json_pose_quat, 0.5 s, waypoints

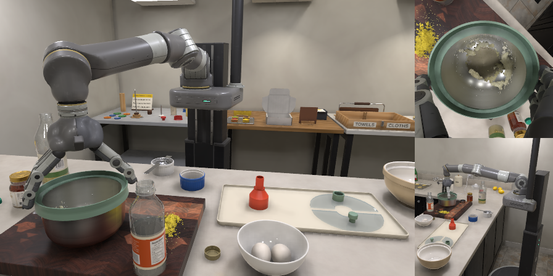R 820 26 144, 1 0 -100, 70 -71 0, 152, tips 0 -112 162, 30 107 167, 0 110 165, -30 107 168. Base. Camera 1283 506 445, -90 -33 -28, -35 94 0
{"arm": {"position": [0.820, 0.026, 0.144], "rotation": [0.000, -0.924, -0.381, -0.005], "gripper": 0.152, "thumb": [0.000, -0.112, 0.162], "index": [0.030, 0.107, 0.167], "middle": [0.000, 0.110, 0.165], "ring": [-0.030, 0.107, 0.168]}, "base": [0.000, 0.000, 0.000]}

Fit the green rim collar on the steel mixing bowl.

{"arm": {"position": [0.820, 0.026, 0.145], "thumb": [0.000, -0.118, 0.157], "index": [0.030, 0.118, 0.160], "middle": [0.000, 0.119, 0.160], "ring": [-0.030, 0.118, 0.161]}}
